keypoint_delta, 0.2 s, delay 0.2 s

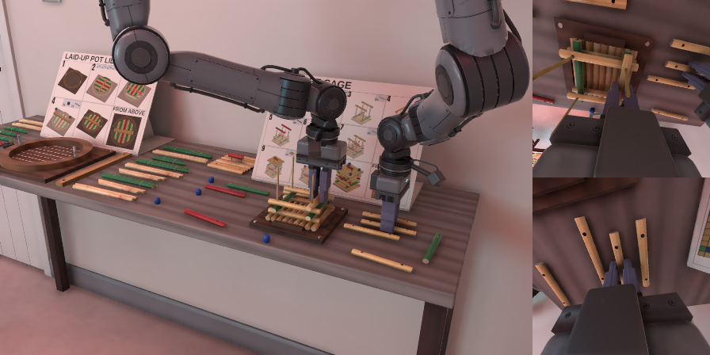R 271 488 943, 0 100 0, 48 0 88, 12. L 119 431 968, 0 100 0, 89 0 -45, 12. Base. Camera 501, 0 38 93, 100 -1 0

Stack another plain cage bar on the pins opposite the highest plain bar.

R500500500505499511494499490 L500500500511499495489499506 B500500500
